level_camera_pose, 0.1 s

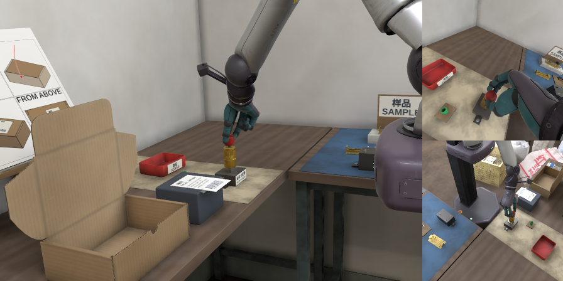R 28 305 1201, -31 94 13, 39 0 92, 21, tips 15 30 124, 26 64 125, 6 67 125, -10 40 59, -21 40 53. Base. Camera 431, -1 25 97, 100 6 0
R507576550469594513539500592021t500500500i500500500m500500500r500500500l500500500 B500500500

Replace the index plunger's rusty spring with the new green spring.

R507576550468594513539500592006t505535484i496480492m499481491r499501498l500501498
